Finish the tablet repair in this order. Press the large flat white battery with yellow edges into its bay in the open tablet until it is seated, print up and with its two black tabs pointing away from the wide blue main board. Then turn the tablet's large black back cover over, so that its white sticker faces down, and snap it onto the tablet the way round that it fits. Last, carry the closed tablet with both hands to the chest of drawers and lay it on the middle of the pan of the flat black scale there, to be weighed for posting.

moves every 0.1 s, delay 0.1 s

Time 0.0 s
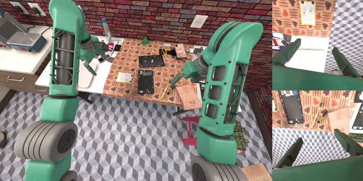C566 R563606307494600504598505517104e557582219 L450607334501600501465501406104e441575245 E508567

hold
R500498500 L500498500
R500492500e500492500 L500492500e500492500
R500483500e500484500 L500484500e500484500
R500475500e500476500 L500475500e500476500
R500471500e500472500 L500470500e500472501
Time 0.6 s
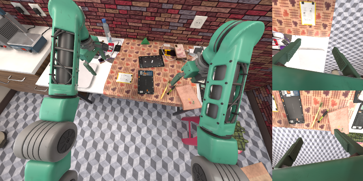C566 R562605307494600504598505517104e557582219 L450606334501600501465501406104e441574245 E508567

R500471500e500471500 L500470500e500471501
R500473501e500473500 L500473501e500473500
R500475500e500474500 L500476500e500475500
R500475500e500475500 L500475500e500475500
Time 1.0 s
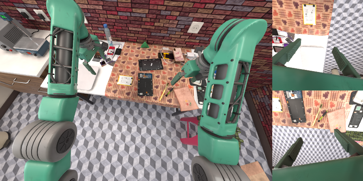C566 R562605307494600504598505517104e557581219 L450605334501600501465501406104e441573245 E508567

R500476500e500476500 L500475500e500476500
R500476500e500476500 L500476500e500476500
R500478500e500478500 L500478500e500477499
R500483500e500482499 L500484500e499481499
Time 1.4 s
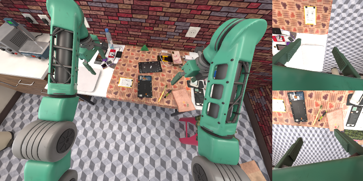C566 R562605307494600504598505517104e557581219 L450605334501600501465501406104e441573245 E508567

Re500490499 L500492500e499489499
Le500497500
hold
hold
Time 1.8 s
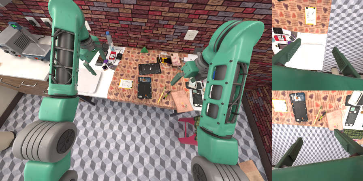C566 R562606307494600504598505517104e557581219 L450606334501600501465501406104e441574245 E508567

Re500499500 Le499499499
hold
B500498503
B501492511
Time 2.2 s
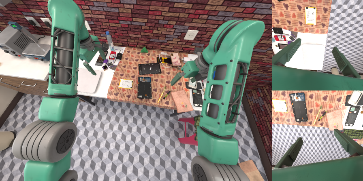C566 R562606307494600504598505517104e557581219 L450606334501600501465501406104e441574245 E508567

B502483524
R502499500 B503473538
B505464552
B506457563
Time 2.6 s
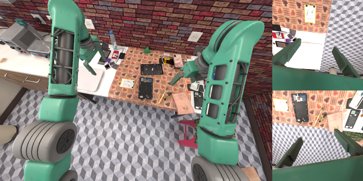C566 R562606307494600504598505517104e557581219 L450606334501600501465501406104e441574245 E508567

B507451570
B508447576
B509445579
B509446578
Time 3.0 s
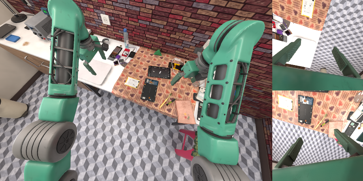C566 R562606307494600504598505517104e557581219 L450606334501600501465501406104e441574245 E508567

B508448575
B508451571
B507457562
B505464552
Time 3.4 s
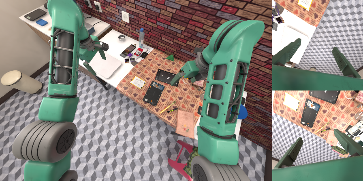C566 R563605307494600504598505517104e557581219 L450606334502600501465502406104e441574245 E508567

B504473541
B502482528
B501491513
hold
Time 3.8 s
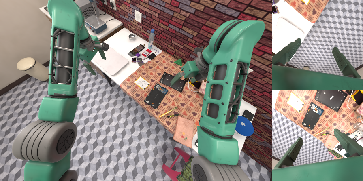C566 R563605307494600504598505517104e557581219 L450606334502600501465502406104e441574245 E508567

hold
hold
hold
hold
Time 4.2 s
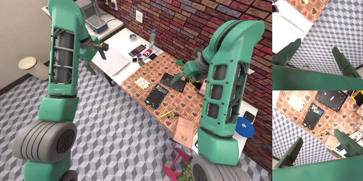C566 R562605307494600504598505517104e557581219 L450606334501600501465501406104e441573245 E508567

R515503504501499492500 L502501499500504499500
R533506509502498484500 L504501498500508499500
R553507515503497474500e500504504 L507502496501513498500e501509498
R565504520503496467500 L510502496501516497500
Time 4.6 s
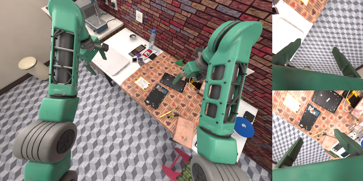C566 R566606308500600505598499517104e557582219 L451606334502600501462502407104e441574245 E508567

R570497524504494463500 L511504495501519497500
R567489527505493462500 L511504495501519497500
R561480530506492462500 L511504495502519497500
R554474532506491462500 L511505494502518496500
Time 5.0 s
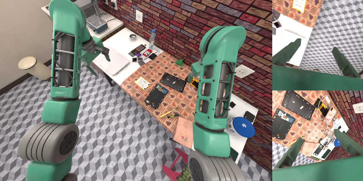C566 R593606317544589511586454523104e557585222 L455607332506600502441505419104e441577243 E508567

R545466534506489463500 L510505495502518496500
R537461537506488463500 L510505495502518497500
R527456540506486463500 L511506495502519497500
R517454542505484464500 L511505495503519497500
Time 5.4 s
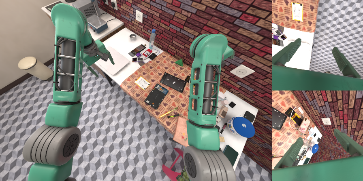C566 R611594329578558524552419527104e556590225 L459609330511599502424510436104e442580241 E508567

R504455544504482465500 L511506495503519497500
R494456545504481466500 L510506495503518497500
R482458546503479467500 L511507495503518497500
R472461546502478468500 L511507495503518497500
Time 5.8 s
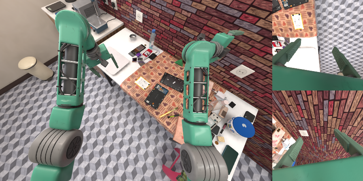C566 R614578345588518544505404529104e555593226 L463611328515599503411515457104e442584240 E508567

R461468546501477469500 L511507495503519497500
R453475545500476470500 L510507494503519497500
R445484542498475471500 L510508495504518497500
R438490540497475472500 L511508495504518497500
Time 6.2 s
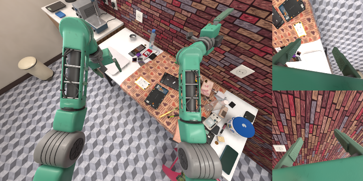C566 R604566360576488564465409524104e554597227 L466613327519598503404519478104e442587238 E508567

R434500536495475473500 L511509494504518497500
R432508533494475474500 L511508495505518497500
R430518528492474475500 L511509495505518496500
R429526523490475477500 L511509495505518497500
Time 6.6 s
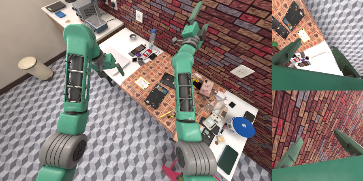C566 R579564376540469587427432509104e553600228 L471616324524597503403524505104e443592236 E508567

R431534517489476478500 L510510494505518497500
R433540513488476479500 L511509495505518497500
R438547507487477479500 L510511495505518497500
R442549502486478480500e499497499 L511511495506518497500
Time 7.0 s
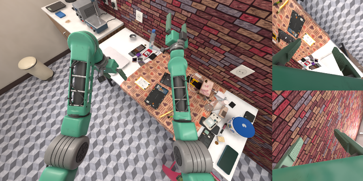C566 R556573383507474596412454494104e553603228 L474620323528596503407526527104e443597234 E508567

R446555498485480481500e499493499 L511511495506517497500
R450556494485480482500e498492500 L511511494506517497500
R457559490485482483500e499494500 L510512494506517497500
R463559486485483483500e499493501 L511512495507518497500
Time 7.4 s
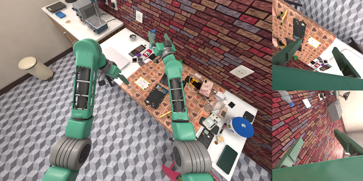C566 R533596383473497596407476473104e552603228 L479625320533594503419527552104e443602232 E508567

R469560482484484483500 L511512495507517497500
R474559480484485483500 L510513495507517497500
R479559478484486484500 L510513494507517497500
R483556476484487485500 L510512495507517497500
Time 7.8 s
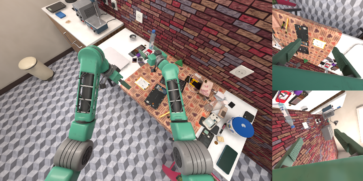C566 R521615378457520588410488459104e551601228 L483629319537593504432524569104e443607230 E508567

R488555473484488485500 L511513495507517497500
R493553472484489485500 L511514495507517497500
R497552471484489485500 L511514494508517497500
R500549470484490485500 L511514494508517497500
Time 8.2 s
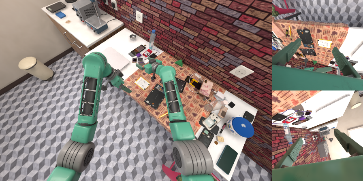C566 R515637369451546574416496446104e551600228 L486634317541591503451520585104e443611228 E508567

R503545470485491486500 L511514495508516497500
R507543469485491486500e499501501 L510515495508516497500
R510540468486492486500 L510515495508516497500
R512537469486492486500 L510515495508516497500
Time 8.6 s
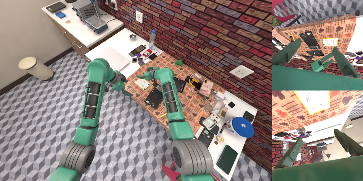C566 R516657356454571553424499435104e550598229 L491640314546589503474510596104e443615225 E508567

R510531473488494488500 L509511496507513498500
R508523480490495491500 L506510497506510498500
R505515487494497494500 L504506498504506499500
R503508493 L502504498502504499500
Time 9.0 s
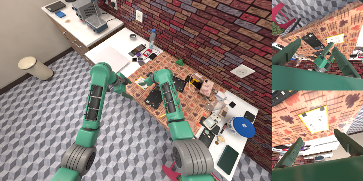C566 R520668346462585537430500429104e550597229 L494644313549587503492502600104e443618223 E508567

hold
hold
hold
hold
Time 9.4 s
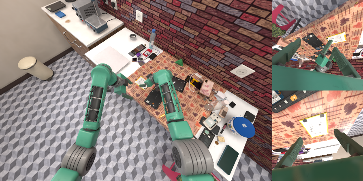C566 R520670344464586535431500428104e550597229 L495645312550587502495500600104e443618223 E508567

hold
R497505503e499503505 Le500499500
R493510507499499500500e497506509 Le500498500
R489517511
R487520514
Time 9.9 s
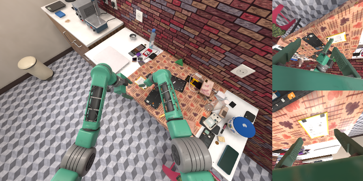C566 R519671346464587534431499428104e549598231 L495644312550587502495500600104e443617223 E508567

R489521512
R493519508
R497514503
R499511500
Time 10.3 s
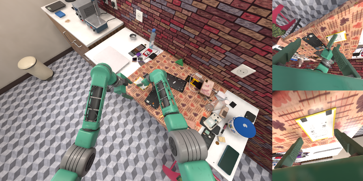C566 R515679350463587534431499427104e547597238 L495644312550587503495500600104e443617223 E508567

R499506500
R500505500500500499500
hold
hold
